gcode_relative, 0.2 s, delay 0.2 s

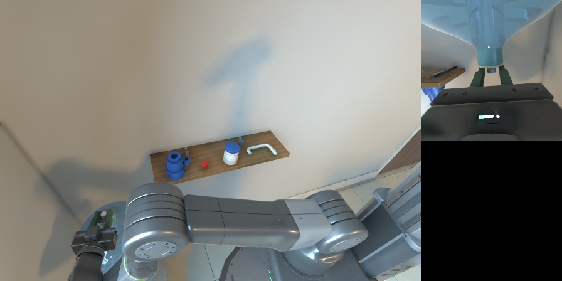R 704 -134 786, 11 -97 -20, 99 11 1, 31. Base. Camera 402 235 1465, -8 -74 -67, -100 5 6

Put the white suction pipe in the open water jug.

G91 G1 X0.4 Y0.2 Z0.2 A-0.2 B0.0 C0.0 S75.7
